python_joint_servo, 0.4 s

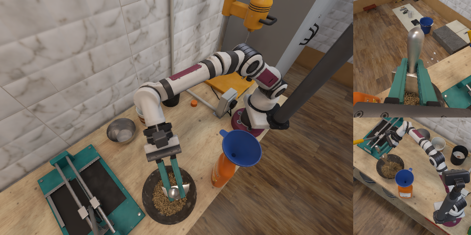R joints -26 45 55 26 95 68, 392 412 318, -28 75 -59, 96 24 -15, 17. Camera 398 493 749, -1 -58 -81, -100 0 2
arm.servo_j([-0.462, 0.784, 0.959, 0.452, 1.656, 1.179])
arm.gripper.move(0.017)

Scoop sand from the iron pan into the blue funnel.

arm.servo_j([-0.285, 1.046, 0.965, 0.808, 1.754, 0.887])
arm.gripper.move(0.000)
